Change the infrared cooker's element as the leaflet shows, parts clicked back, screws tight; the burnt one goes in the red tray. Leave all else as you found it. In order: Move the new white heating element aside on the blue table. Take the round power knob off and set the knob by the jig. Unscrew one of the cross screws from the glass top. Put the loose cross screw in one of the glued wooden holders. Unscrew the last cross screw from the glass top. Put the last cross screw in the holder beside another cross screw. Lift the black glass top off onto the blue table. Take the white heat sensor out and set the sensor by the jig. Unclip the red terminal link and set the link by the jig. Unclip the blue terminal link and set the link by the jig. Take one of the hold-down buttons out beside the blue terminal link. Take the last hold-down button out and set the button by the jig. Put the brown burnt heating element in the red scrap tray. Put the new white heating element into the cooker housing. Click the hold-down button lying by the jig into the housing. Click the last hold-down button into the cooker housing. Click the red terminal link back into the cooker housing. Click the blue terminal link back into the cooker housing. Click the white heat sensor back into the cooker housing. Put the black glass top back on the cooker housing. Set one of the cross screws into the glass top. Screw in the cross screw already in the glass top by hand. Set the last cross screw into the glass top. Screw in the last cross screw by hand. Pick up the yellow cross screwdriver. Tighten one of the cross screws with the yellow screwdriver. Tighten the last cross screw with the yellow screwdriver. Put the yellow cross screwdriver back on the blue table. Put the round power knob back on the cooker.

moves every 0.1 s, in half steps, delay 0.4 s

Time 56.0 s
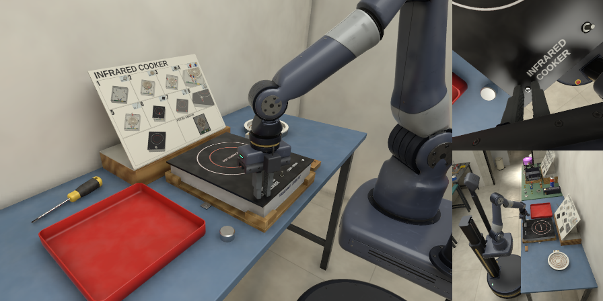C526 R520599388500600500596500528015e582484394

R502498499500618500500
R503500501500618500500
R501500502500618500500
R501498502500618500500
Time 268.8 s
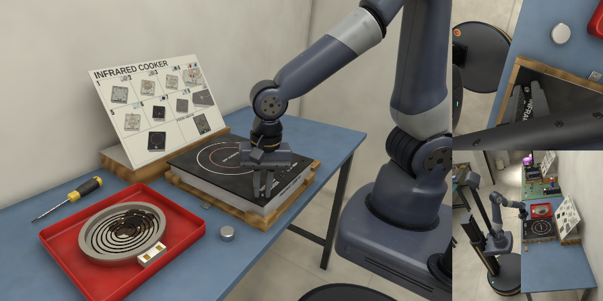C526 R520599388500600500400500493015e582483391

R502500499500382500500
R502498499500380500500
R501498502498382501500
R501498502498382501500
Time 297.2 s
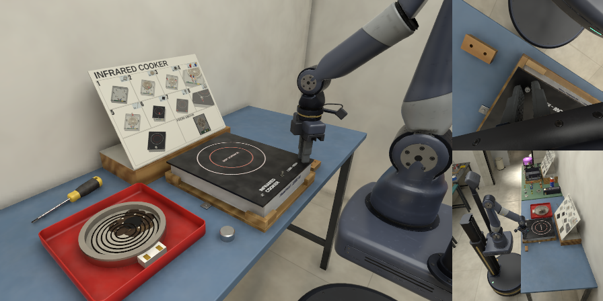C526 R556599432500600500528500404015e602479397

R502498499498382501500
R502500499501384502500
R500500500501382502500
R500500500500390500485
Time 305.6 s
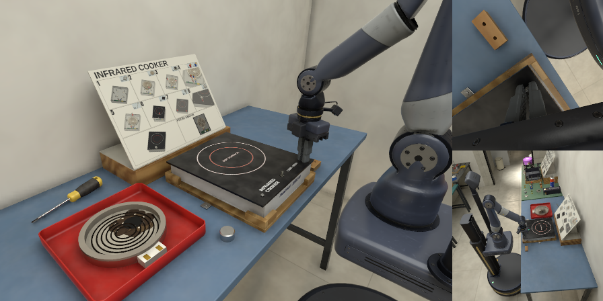C526 R555599432500600500543500410008e601479398

R501500502502618499500
R501498502500618500500
R500498500500618500500
R500498500500620500500
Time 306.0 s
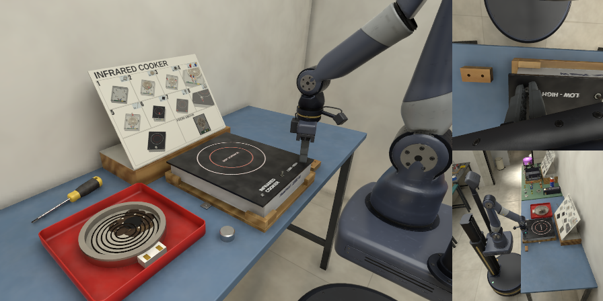C526 R555599432500600500457500410008e601479398

R500498500500618500500
R500498500500618500500
R500498500500620500500
R500498500499618498500
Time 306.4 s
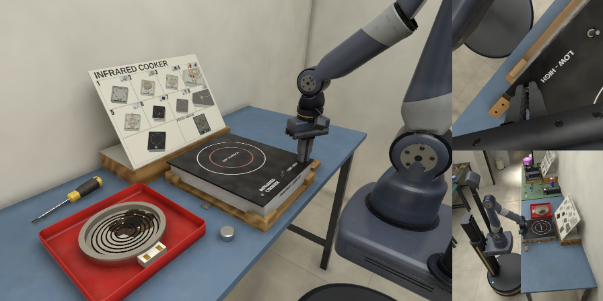C526 R556599432500600500403500477008e601479398

R500498500499620498500
R500498500500618500500
R500498500500618500500
R500498500502620499500
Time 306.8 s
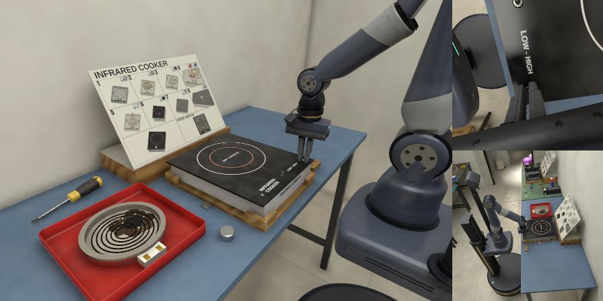C526 R556599432500600500422500562008e602479398

R501498502502612499510
R501498502500568500507
hold
hold
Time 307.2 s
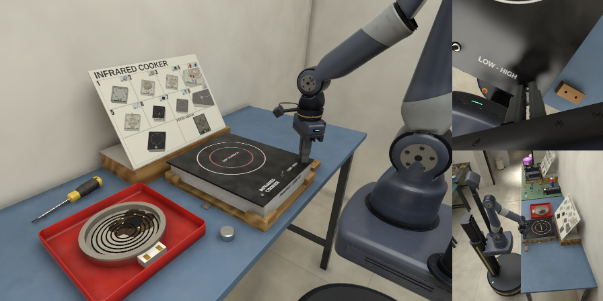C526 R556600432500600500500500600008e601479398

R502500499500492500500
R502500499500450500500
R500498500500406500500
R500498500500388500500
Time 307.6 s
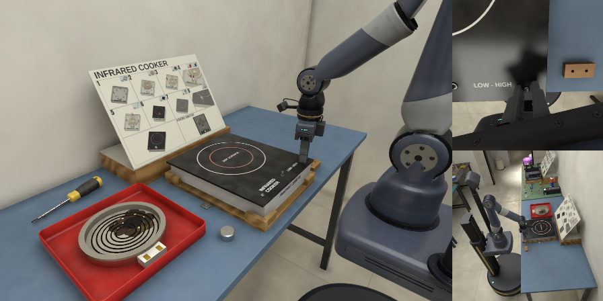C526 R555599432500600500541500591015e601479398

R500498500500384500500
R502500499498384501500
R501500502498384501500
R501500502499384503500
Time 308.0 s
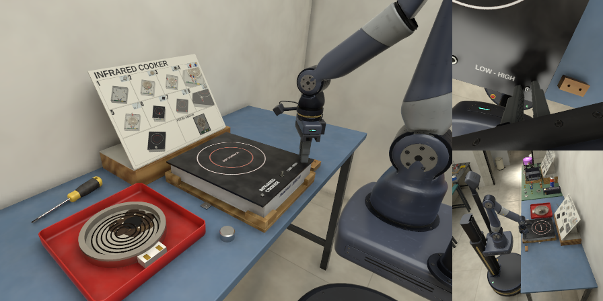C526 R555599432500600500494500600015e602479398

R500500500501384502500
R502500499500384500500
R502498499500382500500
R501498502500382500500
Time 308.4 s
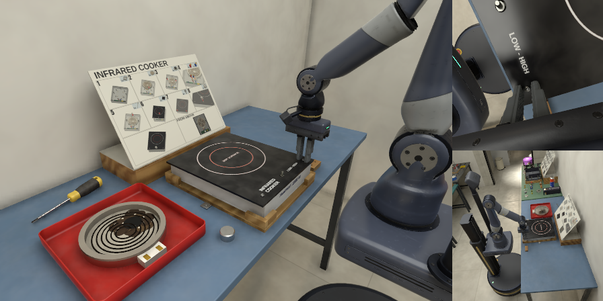C526 R555599432500600500419500559015e601479398

R501500502500384500500
R500502500498382501500
R502502499498390501485
R503500501500432500500
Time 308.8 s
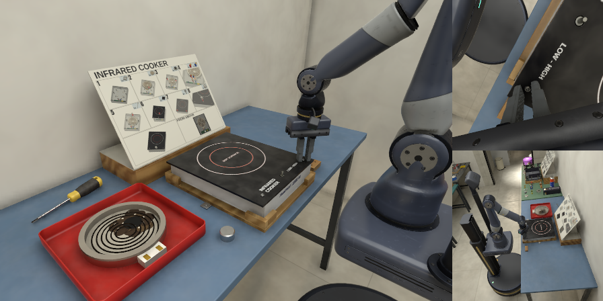C526 R556599432500600500403500475015e602479397

R501500502
hold
R501500502500508500500
R501500502500550500500
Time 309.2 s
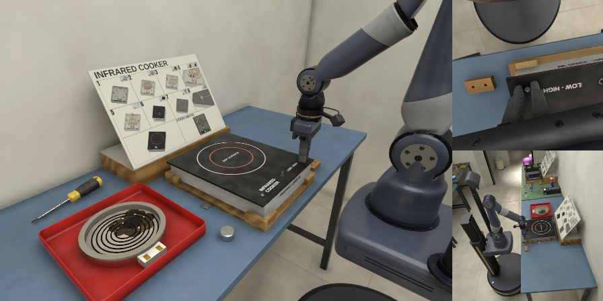C526 R556599432500600500452500412009e601479398

R501500502500594500500
R501500502500614500500
R501500502502616499500
R501500502502618499500
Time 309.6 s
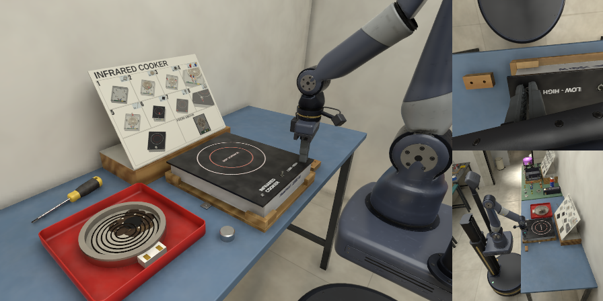C526 R556599432500600500450500413007e601479398

R501500502500618500500
R501500502500616500500
R501500502500618500500
R501500502500616500500
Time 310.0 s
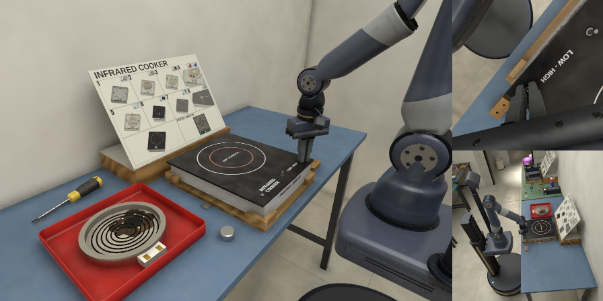C526 R556599432500600500402500480007e601479398

R501500502501616497500
R501500502501616497500
R501500502500616500500
R501500502500618500500
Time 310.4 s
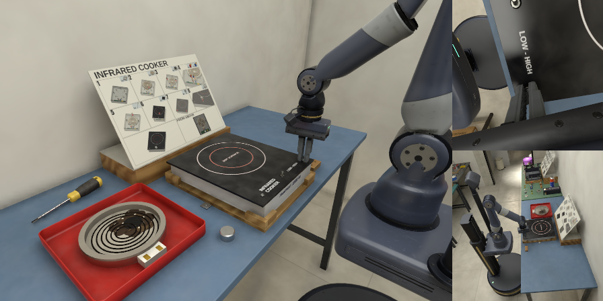C526 R555599432500600500423500564007e601479398

R501500502502608499500
R501500502502568499500
R501500502500524500500
hold
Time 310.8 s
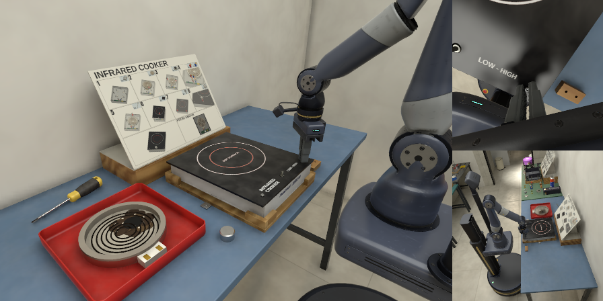C526 R555599432500600500500500600007e601479398

hold
R501500502500500500510
R501500502500500500509
R502500499
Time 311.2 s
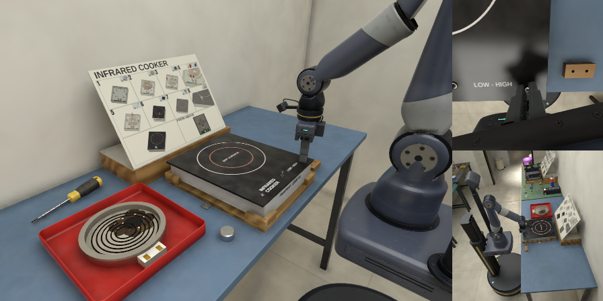C526 R555599432500600500540500592007e601479398

hold
R498480501500482500500
R492444507500452500500
R473436519500430500509
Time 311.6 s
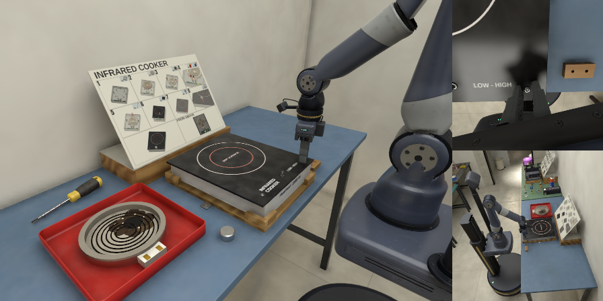C526 R555599432500600500540500592016e601479398

R445462539500422500500
R424490554498420501517
R418498559498422501500
R414500560501422502508
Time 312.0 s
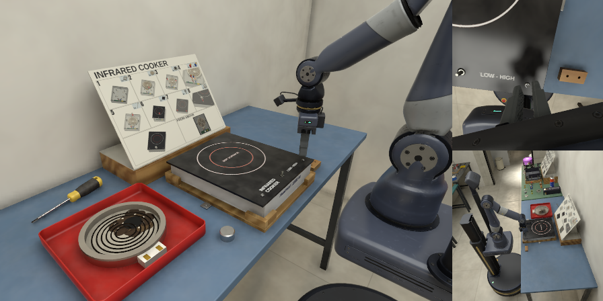C526 R554592433500600500518500598016e605479395

R416500559501422502500
R416500559501422502509
R416500559501422502500
R436500545500440500500
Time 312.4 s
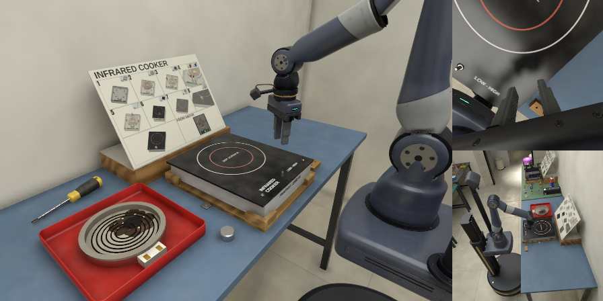C526 R538589445500600500459500591038e595480403

R470500521500472500500
hold
R502498499501500502500
hold
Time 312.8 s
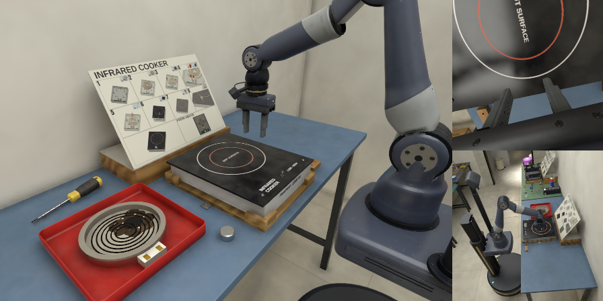C526 R519589458500600500416500554050e579486414

hold
hold
hold
R504498499
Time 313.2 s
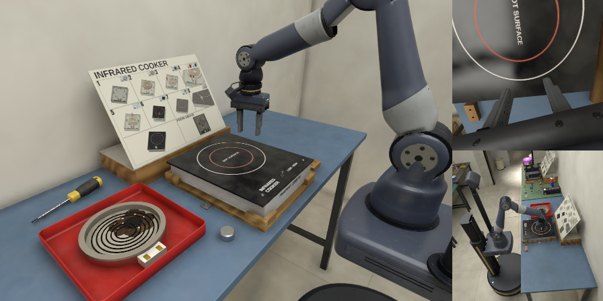C526 R517589459500600500412500548050e576488416

hold
hold
hold
B500502500
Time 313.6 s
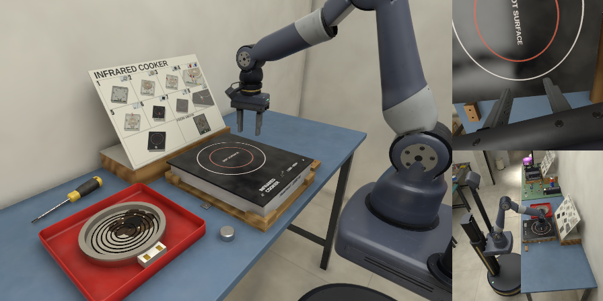C526 R517589459500600500412500548050e576488416

B501509500
B503518500
B505528500
B506537500
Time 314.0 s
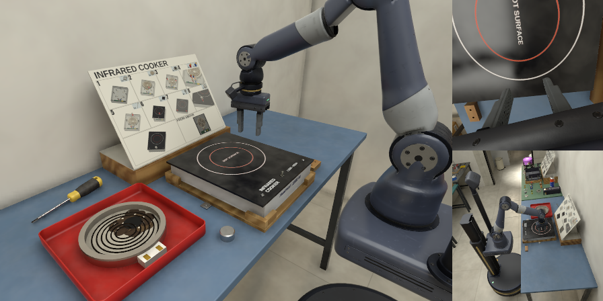C526 R517589459500600500412500548050e576488416

B507544500
B508551501
B510557501
B510561500
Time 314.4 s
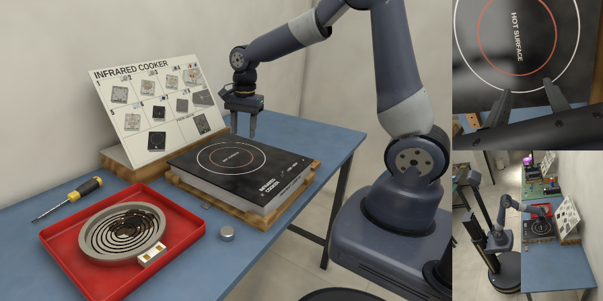C526 R511589453500600500412500548050e571488411

B511565500
B511568500
B511567501
B511567501
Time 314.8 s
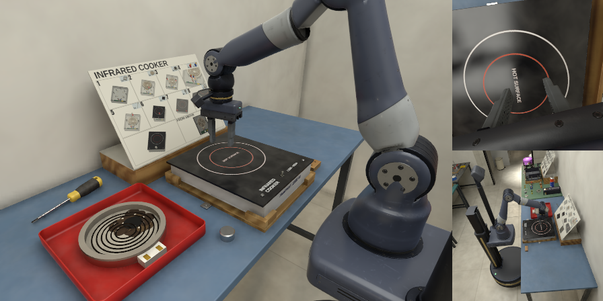C526 R493589437500600500412500548050e554488396

B511565500
B510561500
B509556500
B508549501
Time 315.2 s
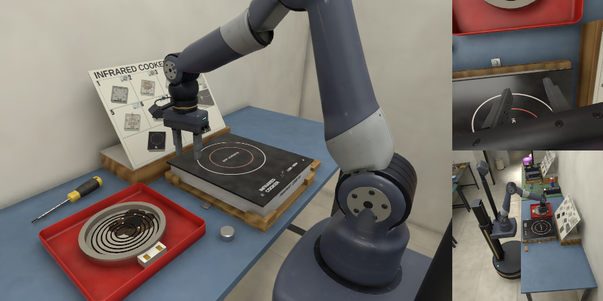C526 R470589417500600500412500548050e532488376

B507543501
B505534500
B504526500
B503516500
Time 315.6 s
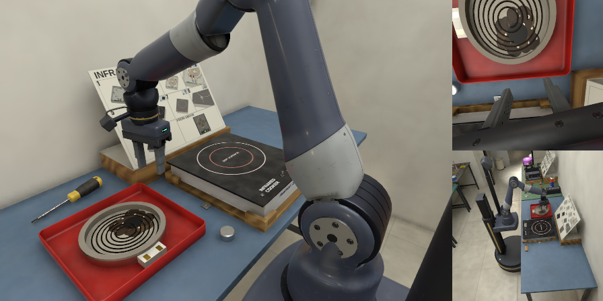C526 R451589399500600500412500548050e512488358

B501507500
hold
hold
hold
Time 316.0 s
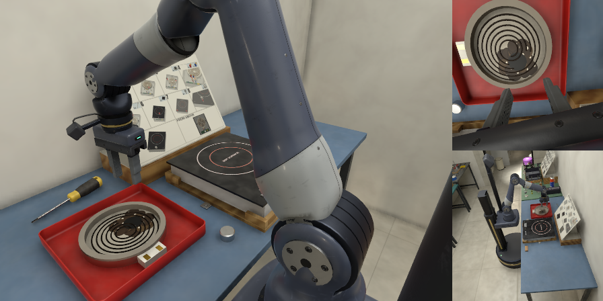C526 R440589390500600500412500548050e500488347

hold
hold
R470502527
R438508555
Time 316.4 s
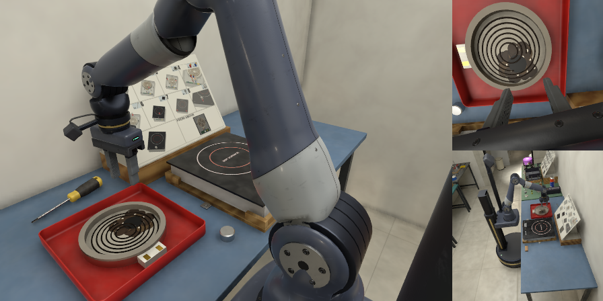C526 R440589389500600500412500548050e499488346

R427512566
R428510563500502500500
R428508563
R428508563
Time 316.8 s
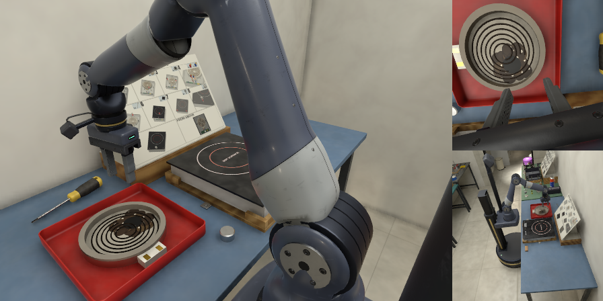C526 R435589393500600500412500548050e497489348

R428508563
R429510560
R436520556
R446532547
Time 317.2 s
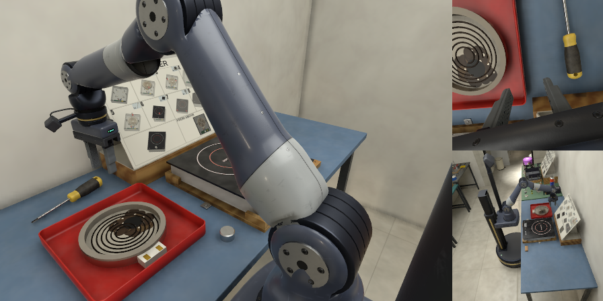C526 R419592408501600500413501549050e483501359

R468556528
R487572511
R497550503
hold
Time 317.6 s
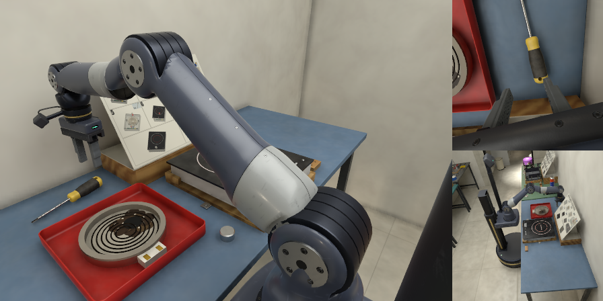C526 R404596421501600499413501549050e471520369

R502500499501502502500
hold
hold
R503526501500502500500
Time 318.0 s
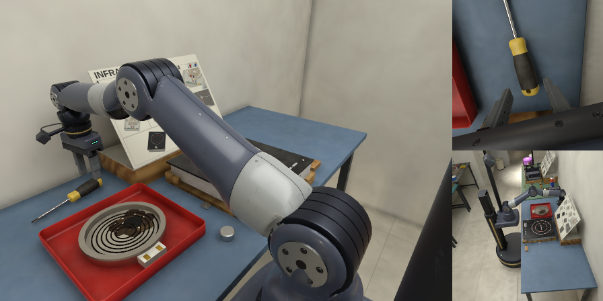C526 R401607423501600500413501549050e466531373

R503552501500504500500
R502552499500504500500
R502530499
R502516499
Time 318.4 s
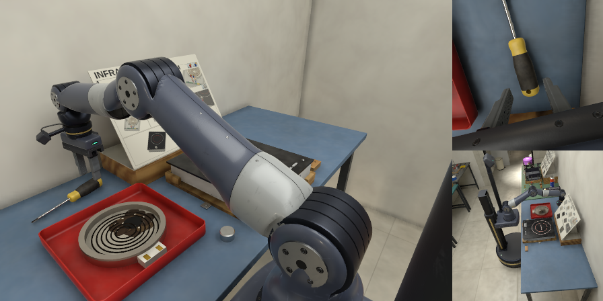C526 R401608423500600500413500550050e466530373

R502508499
hold
hold
R502498499501500502460
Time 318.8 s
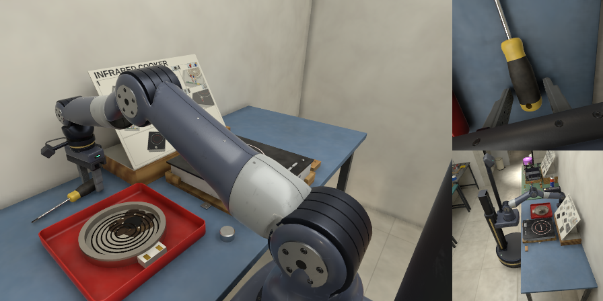C526 R401617423500600500414500551050e465534374

R502498499500500500460
R503498501500500500460
R502498499500500500463
hold
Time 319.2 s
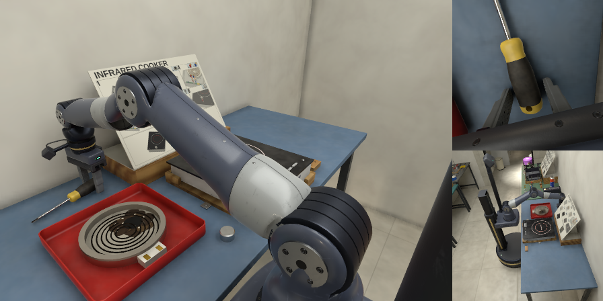C526 R401618423500600500414500551050e465534374

hold
hold
hold
R501412502
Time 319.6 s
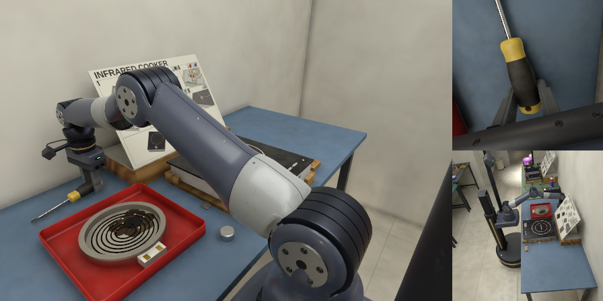C526 R401618423500600500414500551032e465534374

R507326502504500499500
R542300496525498486500
R579326492546498471500
R596348492558498466500
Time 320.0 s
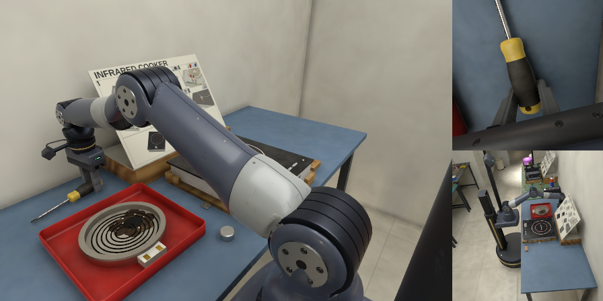C526 R401617423501600500414501551032e465534374

R598372493559498466500
R598400493561498465500
R596428492561498465500
R598460491563498464500
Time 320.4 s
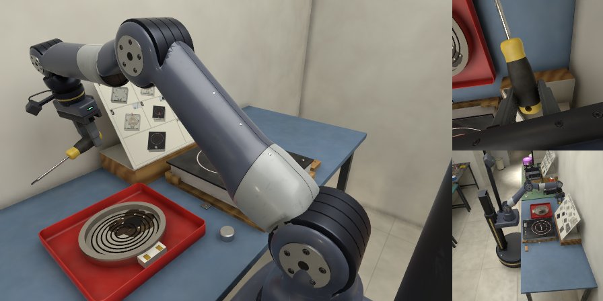C526 R412577423513596524414499550032e472514364

R598488491561498465500
R598516491561498465500
R595540490562498467500
R593562489562496467500
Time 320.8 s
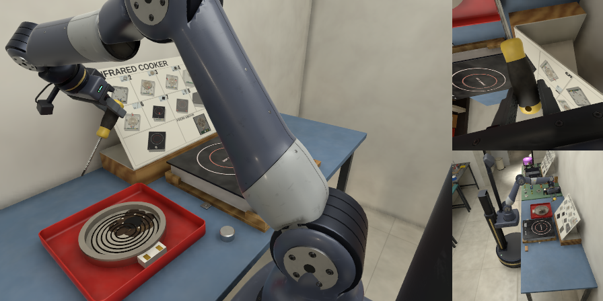C526 R432558421534570563412499548032e484496348

R586570489559496470500
R553546492536498482500
R520516496
R506500498502500499500
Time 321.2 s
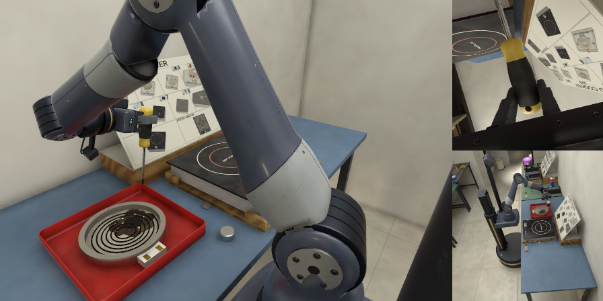C526 R453563419545524586412500547032e486493342

hold
hold
R503510501500502500507
R503520501
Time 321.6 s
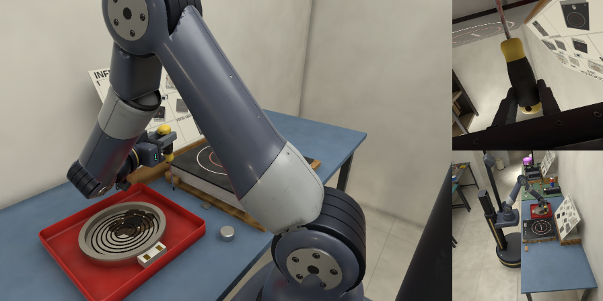C526 R462571417545500589411500545032e477500346

R503522501
R502518499496500501500
R500516494482500509507
R497520486466500518500
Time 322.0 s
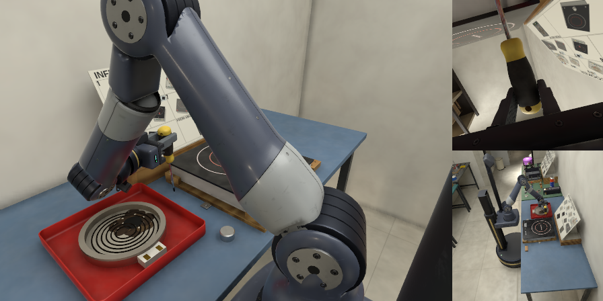C526 R462573417546500589411500546033e477501346

R495522483459500521507
R493522483456500520500
R493520483454500520500
R495518487455500522500
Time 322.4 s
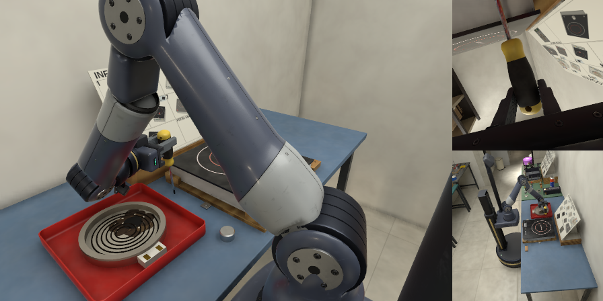C526 R461575416545508589411500546033e476501346

R498516490451500524500
R500514496448500525500
R501512497448500525500
R500512496446500526500
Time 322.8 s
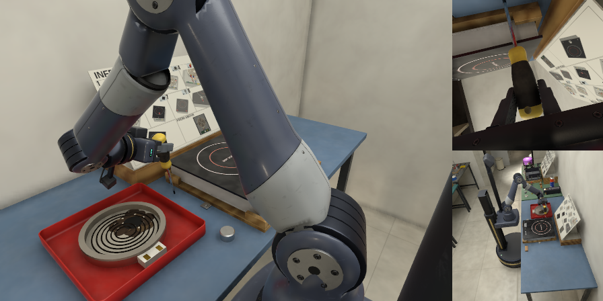C526 R459578412542540582411499546033e486493342

R500510494446500526507
R500508496448500525500
R498506494448500527500
R498506494452500526500
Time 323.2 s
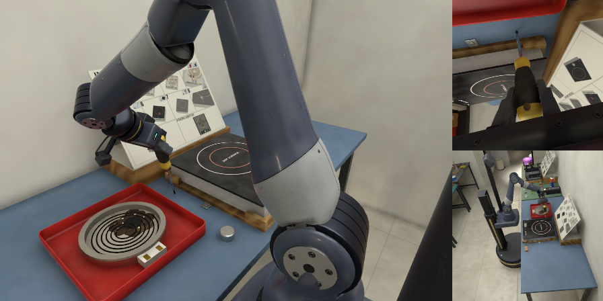C526 R459580411531574560411500546032e498487341

R497504499470498516500
R498502501488500507500
hold
R502502499501500502500
